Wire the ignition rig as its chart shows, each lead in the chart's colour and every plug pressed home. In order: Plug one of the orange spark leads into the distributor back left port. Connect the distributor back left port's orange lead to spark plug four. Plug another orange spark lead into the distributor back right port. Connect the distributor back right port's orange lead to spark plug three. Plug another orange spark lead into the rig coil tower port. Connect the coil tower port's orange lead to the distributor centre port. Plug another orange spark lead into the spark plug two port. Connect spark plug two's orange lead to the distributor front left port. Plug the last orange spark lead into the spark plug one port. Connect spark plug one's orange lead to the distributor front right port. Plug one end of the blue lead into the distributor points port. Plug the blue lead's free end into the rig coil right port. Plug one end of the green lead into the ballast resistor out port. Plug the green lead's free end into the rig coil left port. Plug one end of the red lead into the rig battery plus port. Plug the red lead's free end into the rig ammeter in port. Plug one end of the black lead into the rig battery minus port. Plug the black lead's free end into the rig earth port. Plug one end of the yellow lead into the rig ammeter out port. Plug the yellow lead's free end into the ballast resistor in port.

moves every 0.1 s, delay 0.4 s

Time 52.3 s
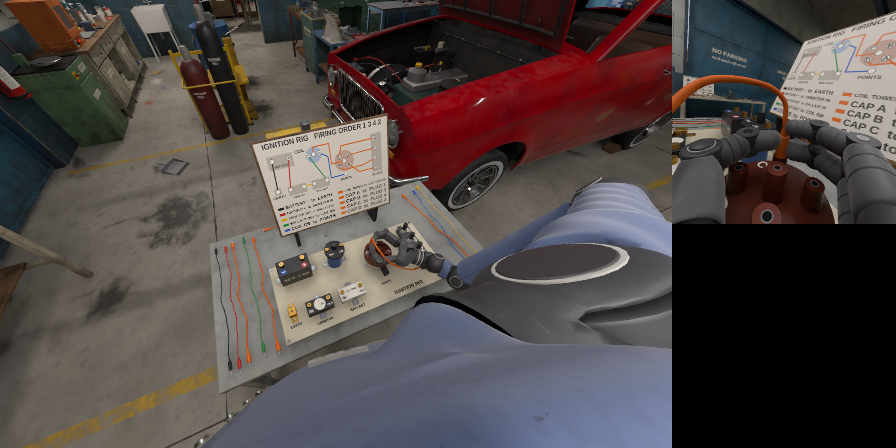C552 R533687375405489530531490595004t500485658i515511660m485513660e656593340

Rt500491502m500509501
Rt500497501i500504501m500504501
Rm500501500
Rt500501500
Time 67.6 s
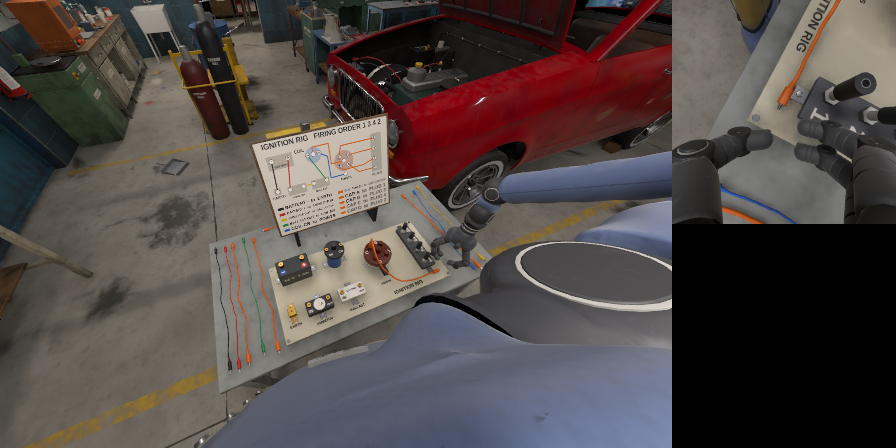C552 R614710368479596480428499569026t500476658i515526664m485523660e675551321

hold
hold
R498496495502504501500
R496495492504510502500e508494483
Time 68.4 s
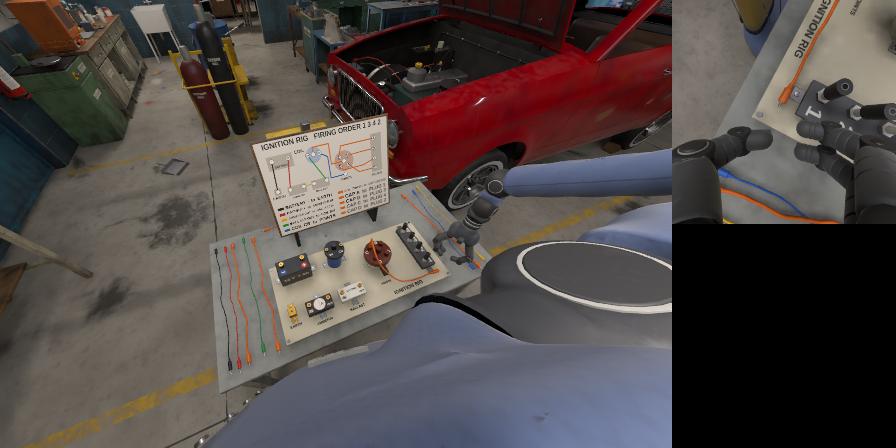C552 R614705369479596480429499570026t500475658i515524660m485523660e677549318

R488492474513530503500e510483460
R488490475512528501500e508486466
R488498480509523500500e504496483
R489508486506517500500
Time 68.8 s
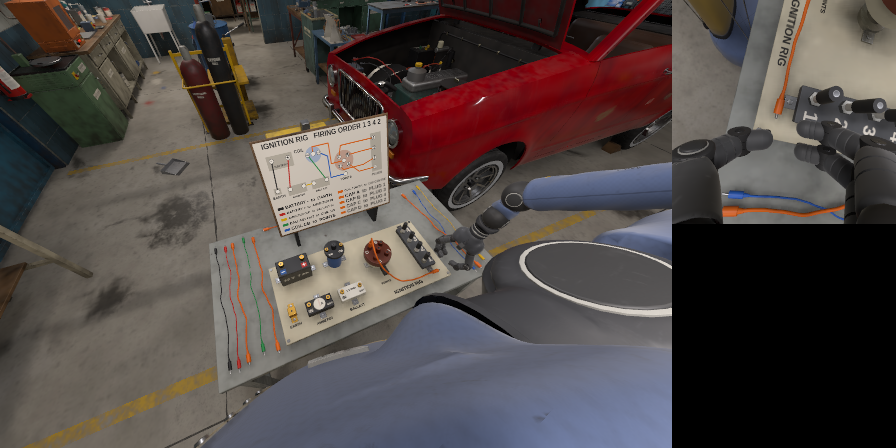C552 R611704364472596497452489587026t500476658i515524660m485523660e681542306

R492514495504510500500
R494515500502505500500
R497510501
hold
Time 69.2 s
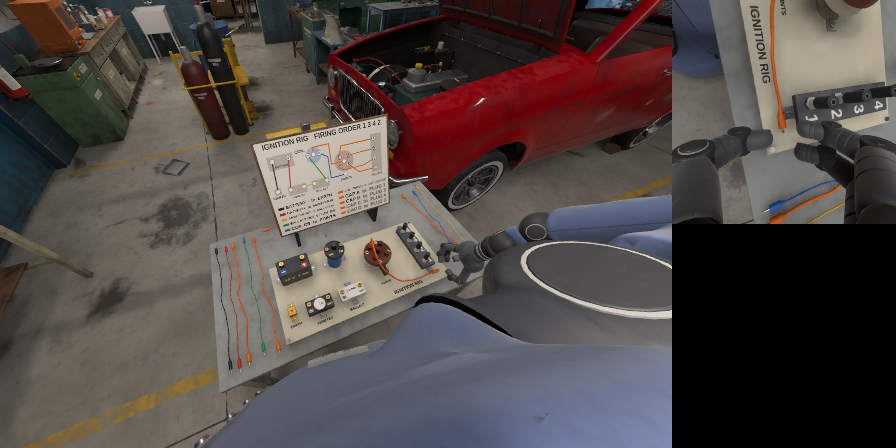C552 R606702356474594522488475596026t500476658i515524660m485523660e684537294

hold
hold
R499498499
hold
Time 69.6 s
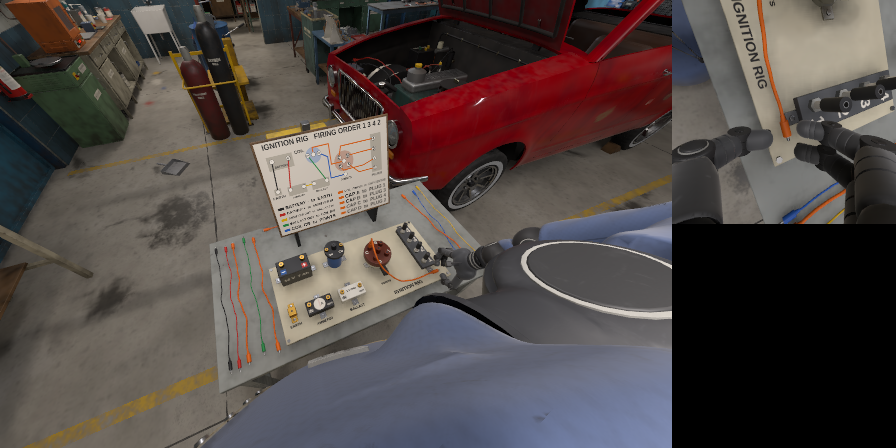C552 R604708355477593527498472596026t500476658i515524660m485523660e683540298

hold
hold
hold
hold
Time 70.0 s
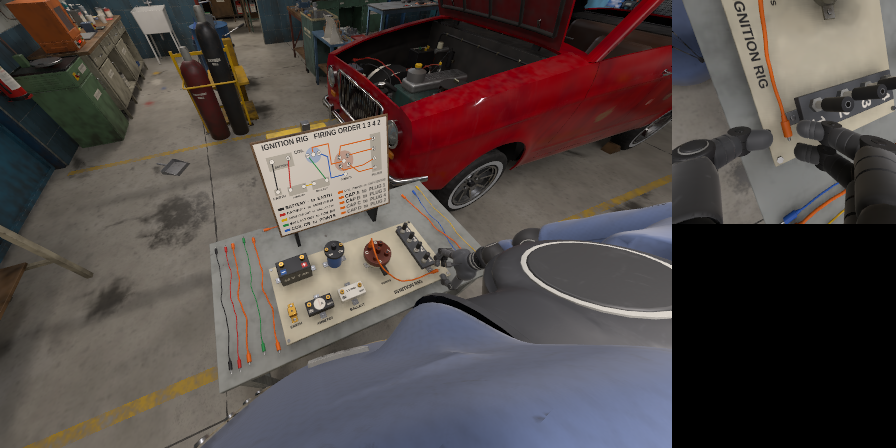C552 R604708355477593527498471596026t500476658i515524660m485523660e684540298

R499499500
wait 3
R495511503501502498500
R492523508501504496500
R491527509
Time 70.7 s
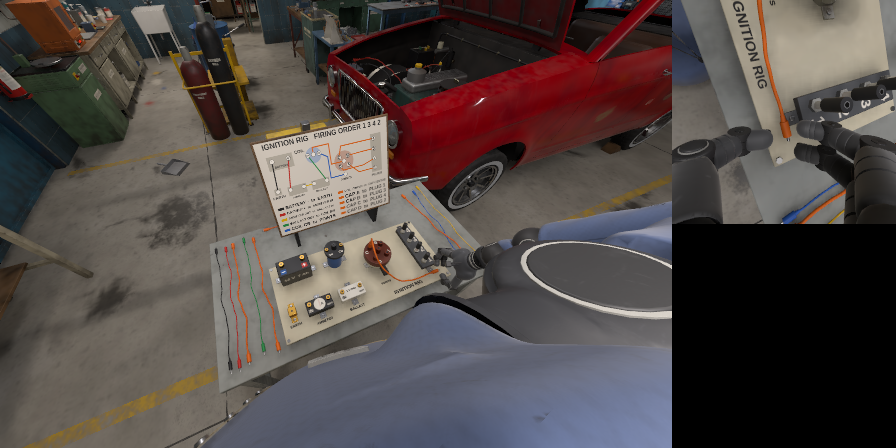C552 R604708355477593527498471596026t500476658i515524660m485523660e683540299

R494522506500501498500
R496516503
R497511501
R498510501
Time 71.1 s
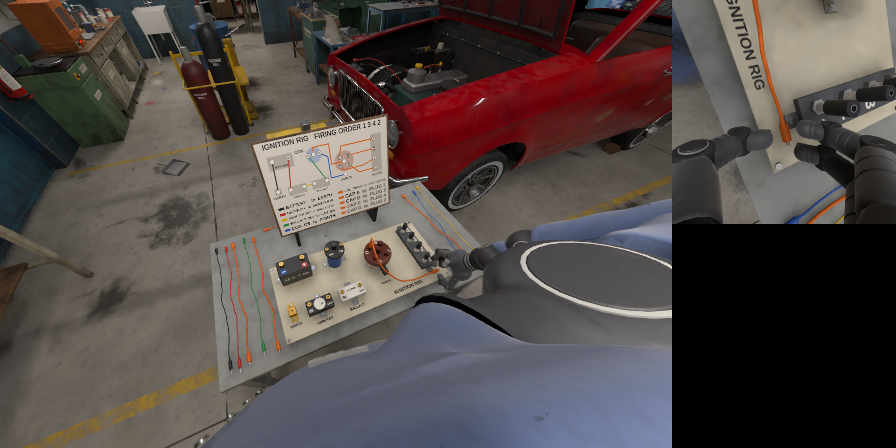C552 R603713357480594529500471596026t500476658i515524660m485523660e682544305

Rt500498503i500502503
Rt500496504i500503503m500501501
Rt500495505i500503504
Rt500494505
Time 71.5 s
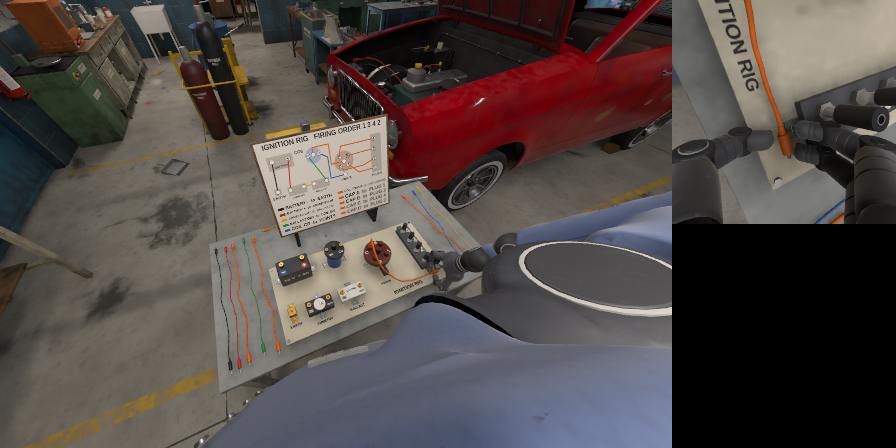C552 R602719359481594529500471596022t500477656i515522658m485523659e680549312

Ri500504504
Rt500493505i500505505m500502502
R497507503t500493506
R497503503t500492506i500506505
